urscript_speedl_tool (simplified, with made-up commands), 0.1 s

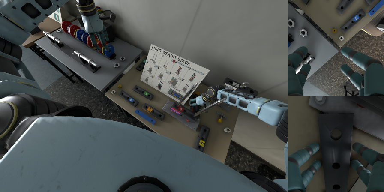R 392 689 251, -3 100 -4, -98 -2 20, 57, tips 19 -37 131, 19 37 131, -19 37 131, -19 -37 131. L -199 310 426, 0 100 1, 16 1 -99, 58, tips 19 17 131, 19 -57 131, -19 -57 131, -19 17 131. Base. Camera 713, 0 90 44, 100 0 0

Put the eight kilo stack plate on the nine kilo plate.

right: speedl(in_tool([0.000, 0.000, 0.000, 0.00, 0.00, 0.00]), a=5)
right: rq_move(167)
right: set_thumb([0.000, 0.041, -0.005])
right: set_index([0.000, -0.061, -0.005])
right: set_middle([0.000, -0.060, -0.005])
right: set_ring([0.000, 0.060, -0.005])
left: speedl(in_tool([0.000, 0.000, 0.000, 0.00, 0.00, 0.00]), a=5)
left: rq_move(123)
left: set_thumb([0.000, 0.000, 0.000])
left: set_index([0.000, 0.000, 0.000])
left: set_middle([0.000, 0.000, 0.000])
left: set_ring([0.000, 0.000, 0.000])
set_base([0.000, 0.000, 0.00])
